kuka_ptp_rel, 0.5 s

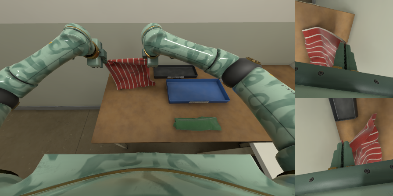R joints 82 14 -75 92 76 -111 17, 590 -23 206, 58 -1 -81, -81 -1 -58, 2. L joints 69 45 -59 108 77 -102 -6, 589 232 204, 58 1 -81, 81 0 58, 2. Torso joints 325. Base. Head 0 58. Camera 140 0 546, 53 0 -85, 0 -100 0

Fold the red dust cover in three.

R: PTP_REL {A1 -0.63, A2 -4.43, A3 1.36, A4 -15.61, A5 -1.28, A6 8.49, A7 -12.83}
R: GRIP(0.0)
L: PTP_REL {A1 1.48, A2 -6.69, A3 -0.48, A4 -15.35, A5 0.84, A6 3.25, A7 -9.11}
L: GRIP(1.5)
